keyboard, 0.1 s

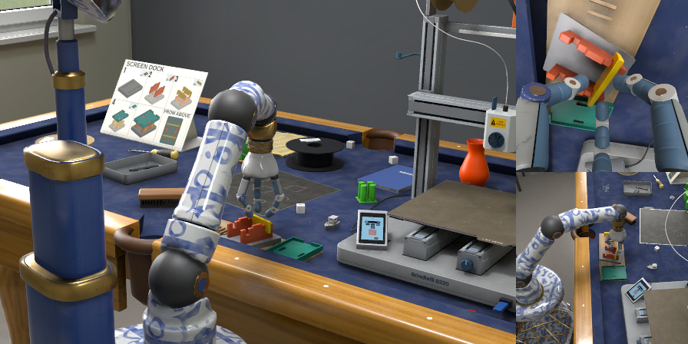R 9 711 1954, -1 100 -1, 81 1 59, 34, tips 0 -26 146, 21 12 146, -21 13 146. Base. Camera 794, 0 30 95, 100 -1 0

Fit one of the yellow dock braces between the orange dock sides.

> a2 f1 s1
